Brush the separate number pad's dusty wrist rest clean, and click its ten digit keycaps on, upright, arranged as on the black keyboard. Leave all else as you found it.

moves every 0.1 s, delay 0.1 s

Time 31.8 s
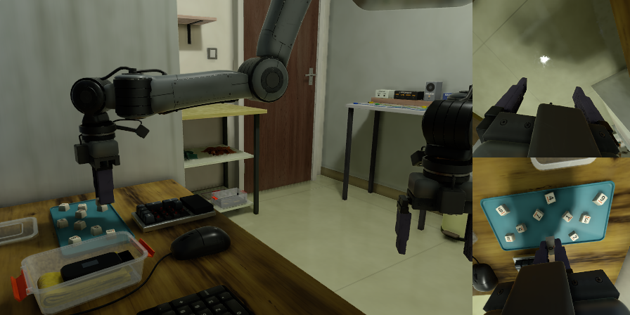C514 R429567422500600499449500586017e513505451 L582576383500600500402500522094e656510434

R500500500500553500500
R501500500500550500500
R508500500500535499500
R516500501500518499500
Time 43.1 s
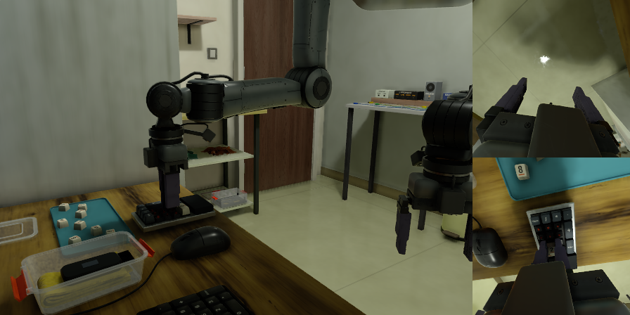C514 R464569422500600500447500585017e542510467 L582576383500600500402500522094e656510434

R499505500500500500510
R500504501500500500503
R501502500
hold
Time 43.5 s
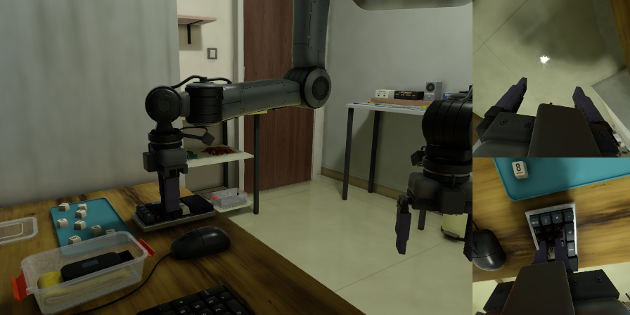C514 R464571422501600500447500585017e541510466 L582576383500600500402500522094e656510434

hold
hold
hold
hold
R502495501
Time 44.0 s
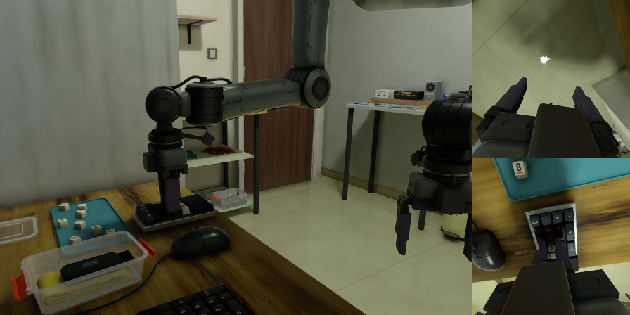C514 R464571422501600501447500585020e541510466 L582576383500600500402500522094e656510434

R503491502500500501480
R503493502
hold
R500500500
